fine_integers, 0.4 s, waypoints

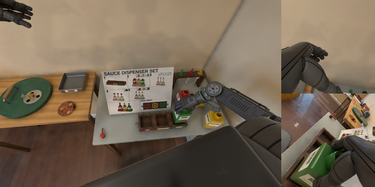R 315 -351 153, 0 0 -100, 25 97 0, 65, tips 13 1 105, 18 78 106, 4 79 106, -10 79 102, -24 80 90. L 561 142 611, 7 -81 -58, -99 -11 2, 81, tips 13 10 103, 18 -89 104, 3 -89 105, -11 -90 102, -24 -88 86. Base. Head -20 56. Camera 120 -26 767, 52 -19 -83, -34 -94 0
31460,-35113,15322,-4011,-31147,-29,6487,1291,113,10480,1752,7834,10572,357,7886,10558,-1017,7876,10227,-2366,8036,8971,56101,14188,61093,17570,-15602,8779,8060,1264,1030,10332,1775,-8900,10427,332,-8949,10526,-1056,-9013,10209,-2365,-8786,8575,0,0,0,-3485,9764

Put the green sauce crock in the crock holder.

31451,-34826,13417,-4032,-31317,29,5009,1317,3314,10176,1672,6118,10629,322,7169,10479,-969,7382,10241,-2379,7816,9083,56123,14224,61081,17561,-15581,8779,8060,1262,1029,10332,1776,-8898,10427,332,-8947,10526,-1057,-9014,10208,-2365,-8785,8576,14,3,7,-3479,9761
